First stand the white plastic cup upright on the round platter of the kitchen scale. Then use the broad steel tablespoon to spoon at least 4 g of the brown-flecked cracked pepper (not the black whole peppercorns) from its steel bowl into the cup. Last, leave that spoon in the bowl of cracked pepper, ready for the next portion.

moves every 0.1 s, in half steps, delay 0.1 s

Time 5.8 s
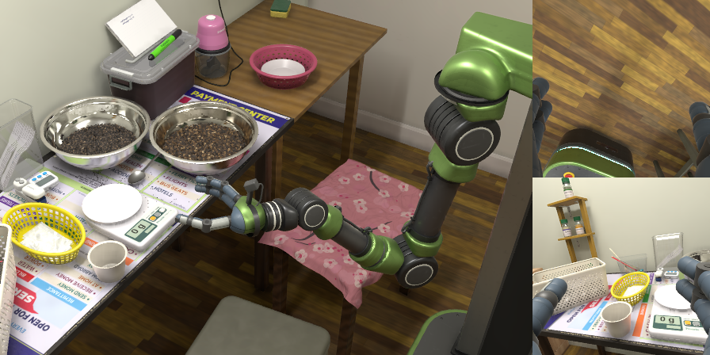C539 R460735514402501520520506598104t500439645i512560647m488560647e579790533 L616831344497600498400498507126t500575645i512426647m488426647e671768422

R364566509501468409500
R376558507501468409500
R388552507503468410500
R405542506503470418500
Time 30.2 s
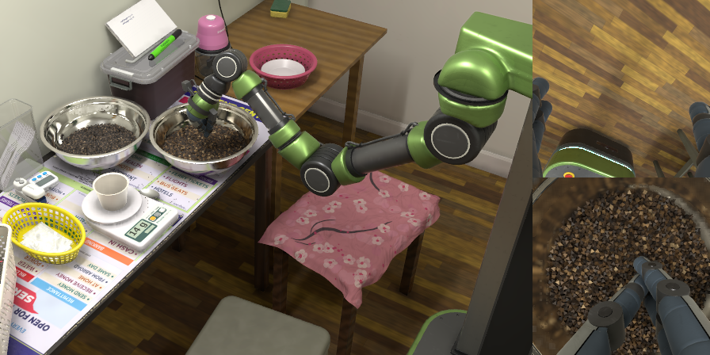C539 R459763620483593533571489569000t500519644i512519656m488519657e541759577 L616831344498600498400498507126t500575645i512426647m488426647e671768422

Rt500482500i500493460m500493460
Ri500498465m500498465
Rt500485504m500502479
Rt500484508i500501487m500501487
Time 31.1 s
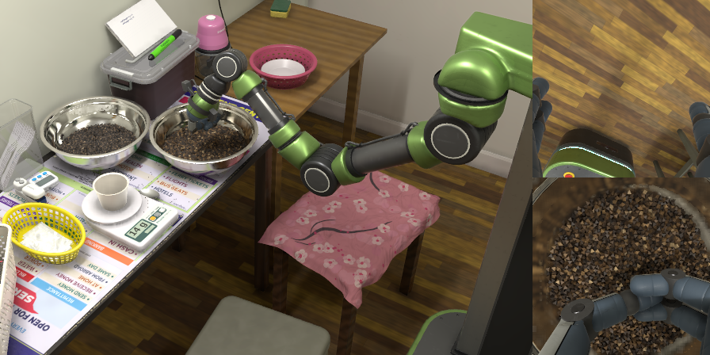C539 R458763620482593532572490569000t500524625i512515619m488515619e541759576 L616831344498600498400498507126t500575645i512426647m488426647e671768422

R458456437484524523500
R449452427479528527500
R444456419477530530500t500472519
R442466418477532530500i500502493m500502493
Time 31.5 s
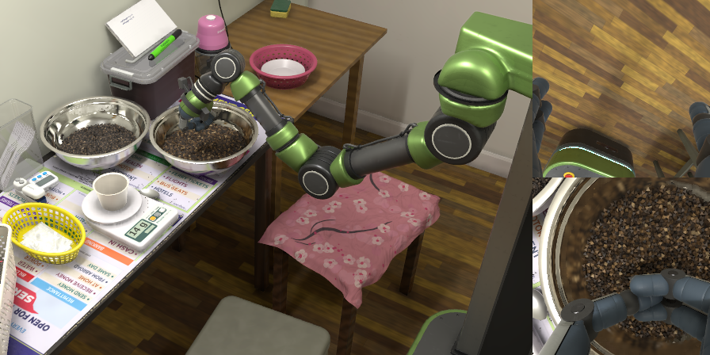C539 R453757612476593528579502561000t500524625i512515619m488515619e539759574 L616831344498600498400498507126t500575645i512426647m488426647e671768422

R441478415477532530500
R440490414479532531500
R437502415478532533500
R439518416479532531500t500471520
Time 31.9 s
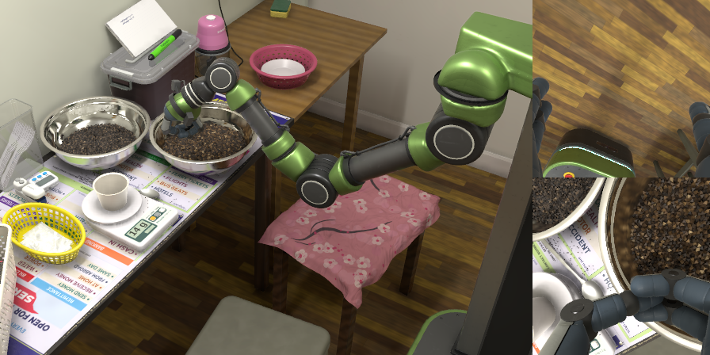C539 R443753599466592522587522545000t500524624i512515618m488516619e538761567 L616831344498600498400498507126t500575645i512426647m488426647e671768422

R441534420479530531500
R452552433483526525500
R463568449486520519500t500471521
R478580470t500476518
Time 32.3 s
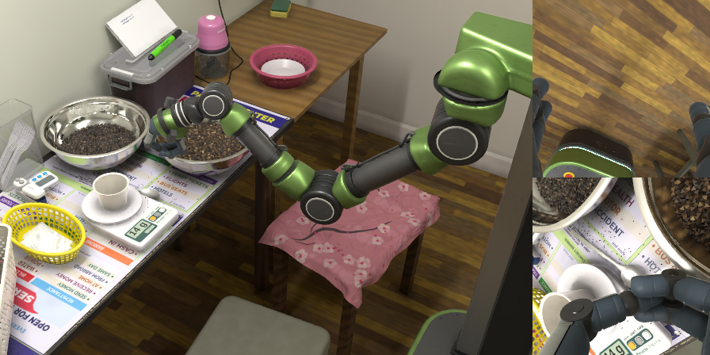C539 R433758586455587518588540527000t500524624i512515618m488516618e540766559 L616831344498600498400498507126t500575645i512426647m488426647e671768422

R490588485496506507500t500474519
R497582493
R501570498t500478517
R503548499t500477519i500502494m500502494
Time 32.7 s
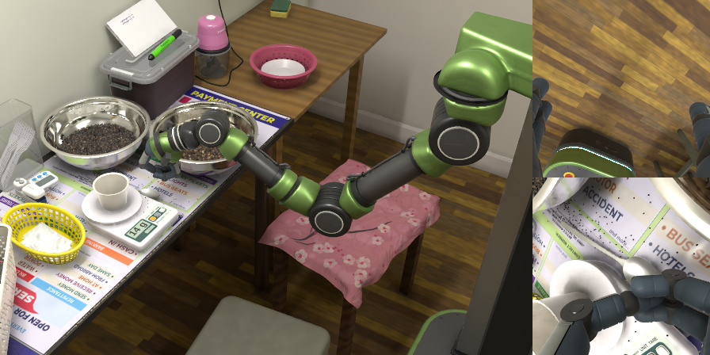C539 R430772582452586517587545520000t500524624i512516618m488516618e546773554 L616831344498600498400498507126t500575645i512426647m488426647e671768422

hold
Rt500473521
R502500501t500472521
Ri500502494m500502494
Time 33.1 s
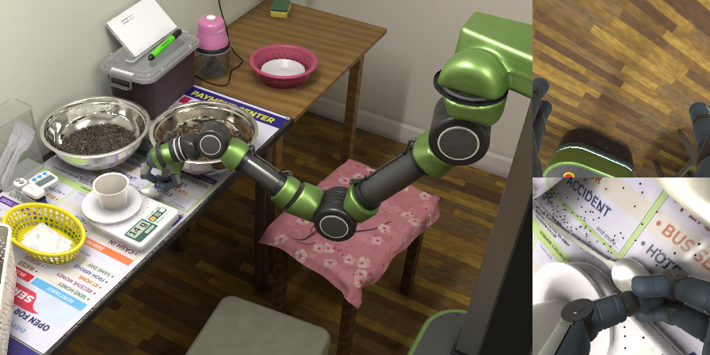C539 R430777582451586517587545520000t500525623i512516618m488516618e548774554 L616831344498600498400498507126t500575645i512426647m488426647e671768422

hold
hold
hold
hold
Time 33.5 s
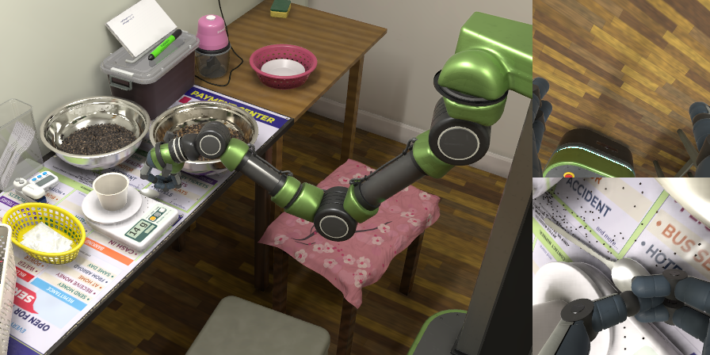C539 R430777582451586517587545520000t500525623i512516618m488516618e548774554 L616831344498600498400498507126t500575645i512426647m488426647e671768422

hold
hold
hold
Rt500484512i500502501m500502501
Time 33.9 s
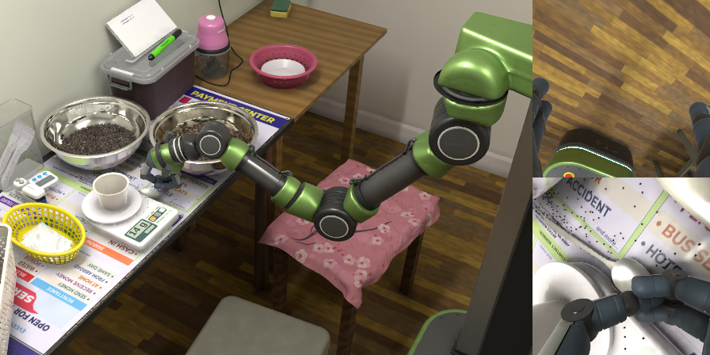C539 R430777582451586517587545520000t500525623i512516618m488516618e548774554 L616831344498600498400498507126t500575645i512426647m488426647e671768422

Rt500488508i500501501m500501501
Rt500489508i500500501m500500501
Ri500499501m500499501
Rt500490508i500499501m500499501
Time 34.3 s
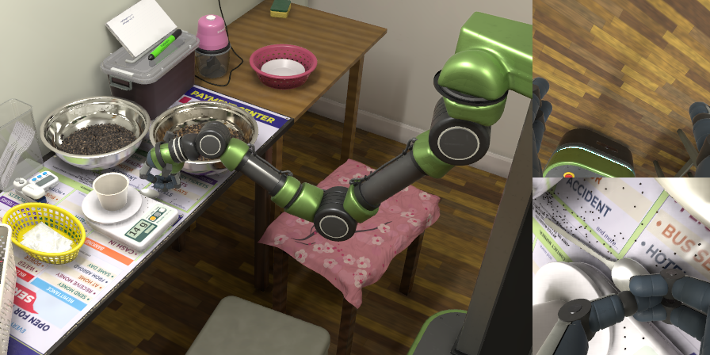C539 R430777582451586517587545520000t500523624i512514619m488514619e548774554 L616831344498600498400498507126t500575645i512426647m488426647e671768422

Ri500499501m500499501
Rt500490508i500498501m500498501
Ri500498501m500498501
Rt500491508i500498501m500498501
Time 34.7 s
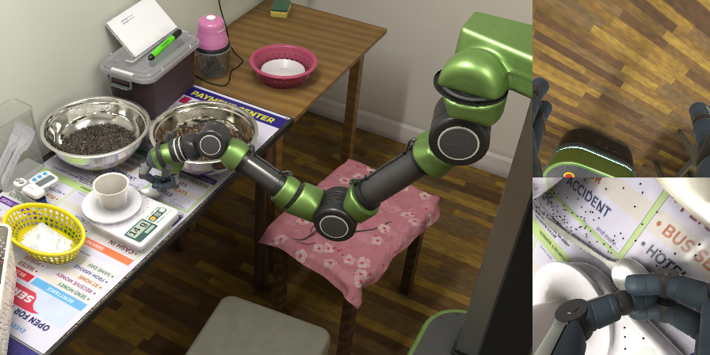C539 R430777582451586517587545520000t500519626i512510621m488510622e548774554 L616831344498600498400498507126t500575645i512426647m488426647e671768422

Rt500491508i500498501m500498501
Rt500491507i500497501m500497501
Rt500491507i500497501m500497501
Rt500491507i500497501m500497501
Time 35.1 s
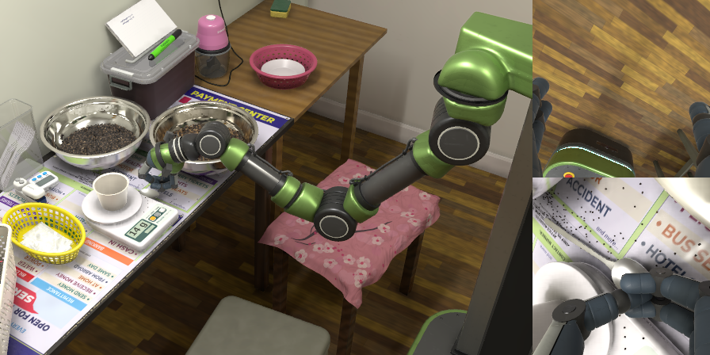C539 R430777582451586517587545520000t500517629i512507624m488508624e548774554 L616831344498600498400498507126t500575645i512426647m488426647e671768422

Rt500491507i500499502m500499502
Rt500491507i500500502m500500502
Rt500491507i500502502m500502502
Rt500491507i500503503m500503503
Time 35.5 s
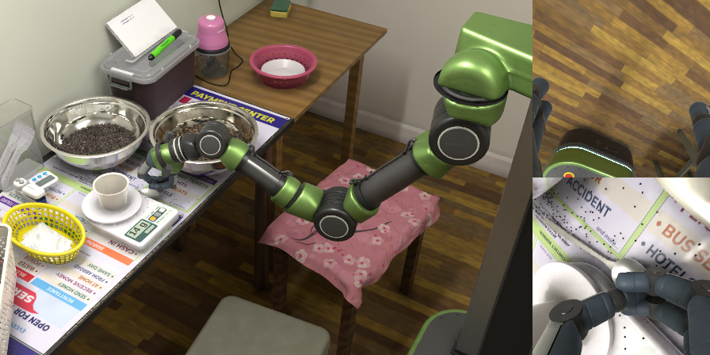C539 R430777582451586517587545520000t500513632i512504626m488504626e548774554 L616831344498600498400498507126t500575645i512426647m488426647e671768422

Rt500491507
Rt500484509i500506506m500506506
R507496500500502496500t500477511i500507507m500507507
R514494499500506488500
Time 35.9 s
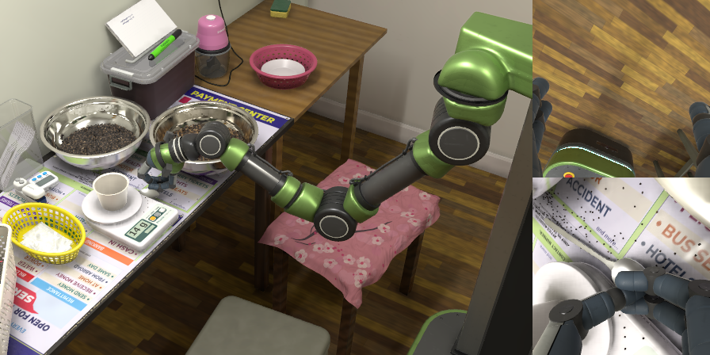C539 R430777582451586517587545520000t500512633i512504629m488504629e548774554 L616831344498600498400498507126t500575645i512426647m488426647e671768422

R524492498501510479500t500477510i500510507m500509507
R532490498500514472500t500477510i500511508m500511508
R539490498502516466500t500477510i500512508m500512508
R542488497502518462500t500476510i500514508m500514508
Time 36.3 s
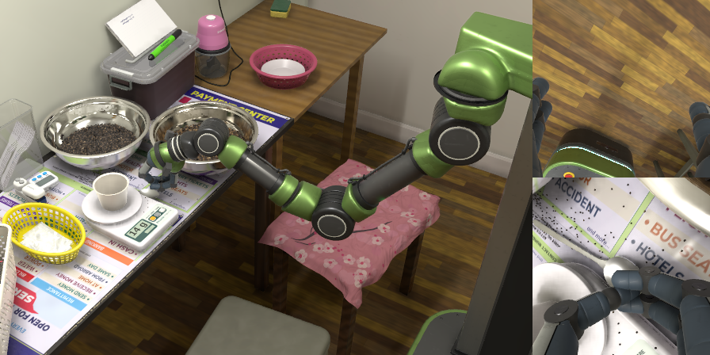C539 R434777581462590520592535516000t500507635i512500631m488501631e545772553 L616831344498600498400498507126t500575645i512426647m488426647e671768422

R544488496503518460500i500515508m500515508
R544488496503520460500t500476510i500516508m500516508
R543488498503520460500
R543488498502520462500i500516508m500516508
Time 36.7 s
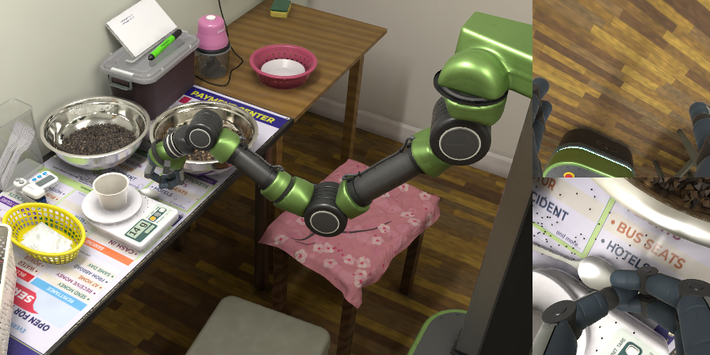C539 R440776581481595523598518508000t500507635i512500632m488500632e541768552 L616831344498600498400498507126t500575645i512426647m488426647e671768422

R539490498500516465500
R532490498502514471500
R522492499i500516509m500516508
hold
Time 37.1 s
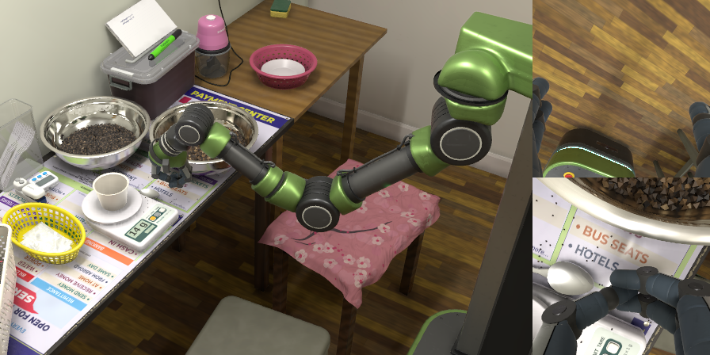C539 R447774581504597525600497498000t500506635i512500632m488500632e535763552 L616831344498600498400498507126t500575645i512426647m488426647e671768422

R507496500500502496500i500517509m500517509
R504498500t500476509
Ri500518509
Rt500476509m500518509
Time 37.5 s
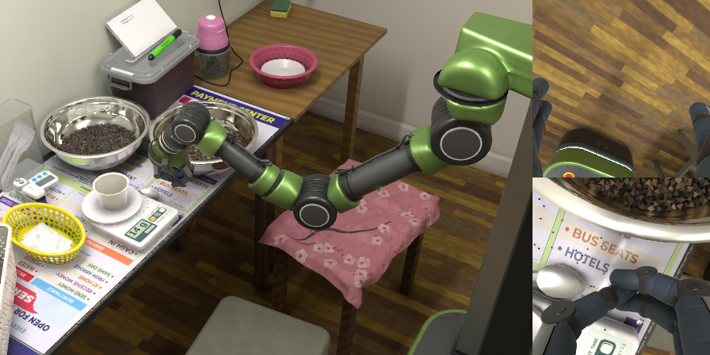C539 R448774581507596526600494497000t500506636i512499633m488499633e534762551 L616831344498600498400498507126t500575645i512426647m488426647e671768422

Rt500476509
Rt500475510
Ri500519509m500519509
Rt500472511i500521510m500521510
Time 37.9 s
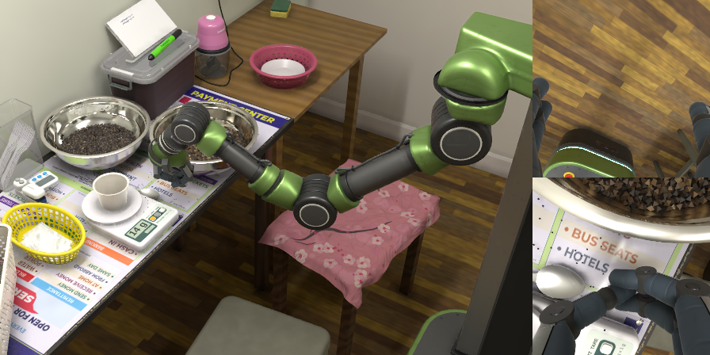C539 R448774581507596526600494497000t500505636i512499633m488499633e534762551 L616831344498600498400498507126t500575645i512426647m488426647e671768422

Rt500448515i500540516m500539516
Rt500431513i500560517m500560517
Rt500437506i500561510m500561510
Rt500462495i500541499m500541499
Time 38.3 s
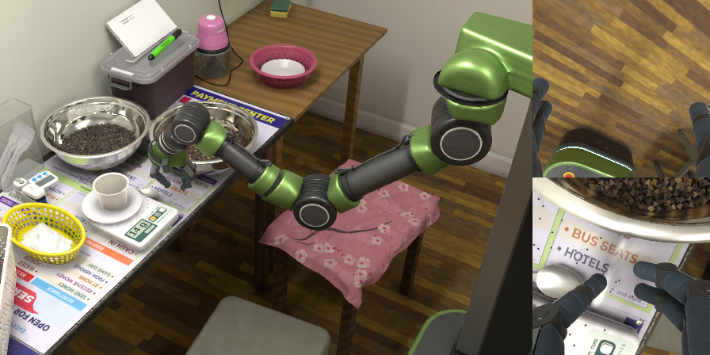C539 R448774581507596526600494497074t500451651i512543651m488542651e534762551 L616831344498600498400498507126t500575645i512426647m488426647e671768422

Ri500522496m500522496
Ri500510497m500511497
Ri500504498m500504498
hold
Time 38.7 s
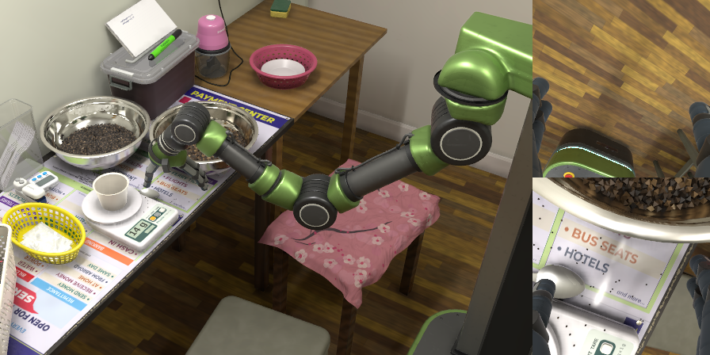C539 R448774581507596526600494497126t500426646i512573648m488573647e534762551 L616831344498600498400498507126t500575645i512426647m488426647e671768422

hold
hold
hold
hold
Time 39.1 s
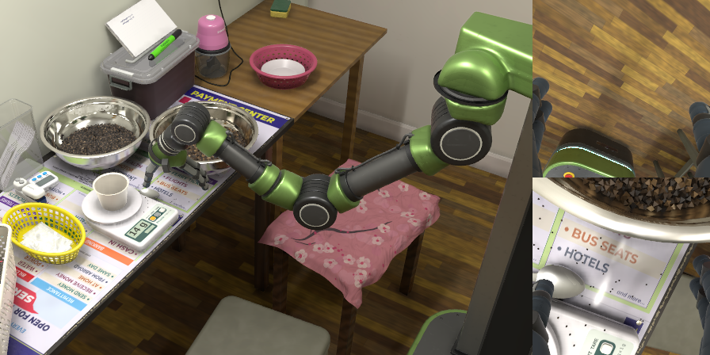C539 R448774581507596526600494497126t500425646i512574647m488574647e534762551 L616831344498600498400498507126t500575645i512426647m488426647e671768422

R502500501
R500506500
R500510500
R500514500
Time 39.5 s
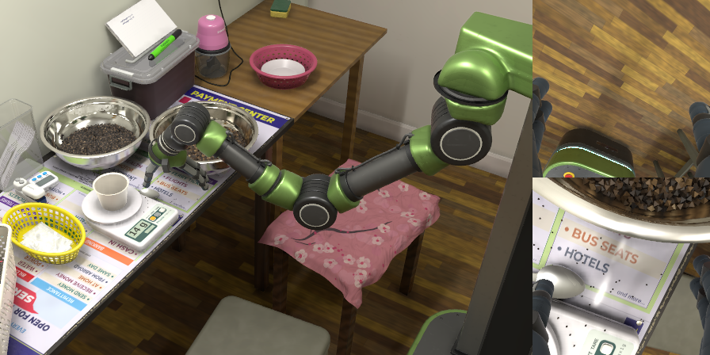C539 R447774581507596526600494497126t500425646i512574647m488574647e535763551 L616831344498600498400498507126t500575645i512426647m488426647e671768422

R500514500501500498500
R500514500
R500514500
R500514500
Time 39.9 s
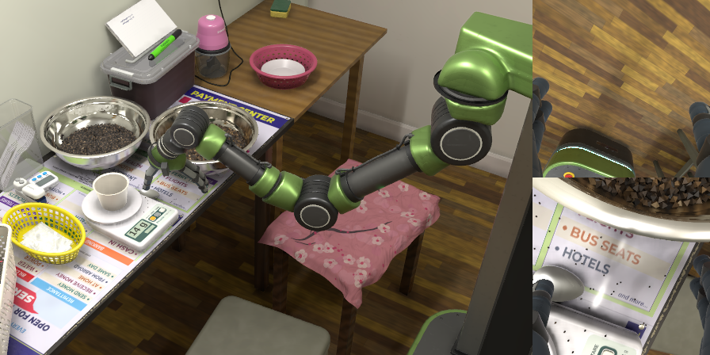C539 R447777581508596526600493497126t500425646i512574647m488574647e535763551 L616831344498600498400498507126t500575645i512426647m488426647e671768422

R502514501
R502514501
R502514501
R500512500
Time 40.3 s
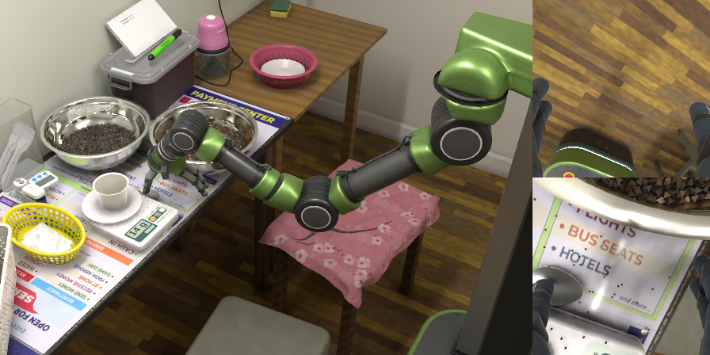C539 R447779581508596526600493497126t500425646i512574647m488574647e535764551 L616831344498600498400498507126t500575645i512426647m488426647e671768422

R500512500
R500510500
R502512501
R502496501
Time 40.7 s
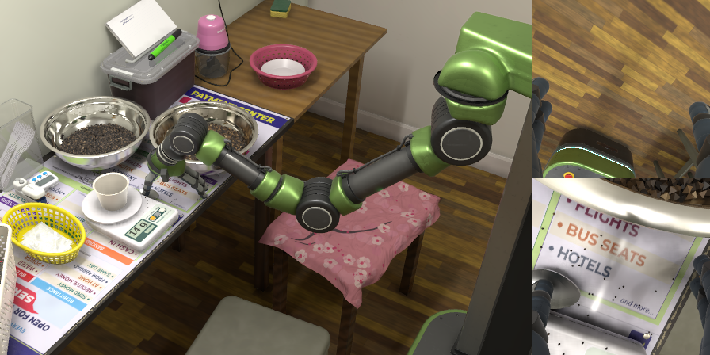C539 R447781581507596526600493497126t500424646i512574647m488574647e536764551 L616831344497600498400498507126t500575645i512426647m488426647e671768422

Rt500501500
hold
hold
Rt500501500
